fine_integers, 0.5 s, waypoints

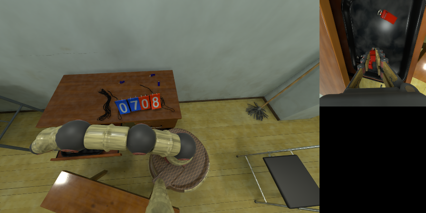R 592 532 64, 28 -21 -94, -78 52 -35, 19. Base. Camera 30 158 937, 39 -32 -86, -63 -78 1
59187,53163,6430,-13868,26048,-4771,1919,0,0,0

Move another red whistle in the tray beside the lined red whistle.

59935,56978,6384,-13492,25262,-5997,1467,9,0,5
